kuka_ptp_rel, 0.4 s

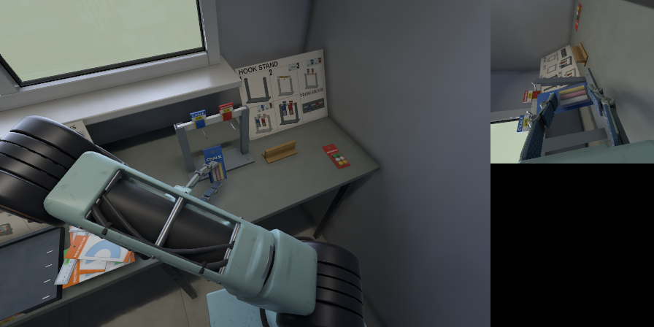R joints -61 58 -9 120 -77 70 71, 446 95 130, 68 -70 -22, -34 -3 -94, 68. Torso joints 421. Base. Camera -6 115 732, 61 -17 -77, -26 -96 0

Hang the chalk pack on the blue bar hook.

PTP_REL {A1 -3.99, A2 6.18, A3 -3.11, A4 -0.46, A5 -2.74, A6 5.86, A7 17.75}
GRIP(65.4)
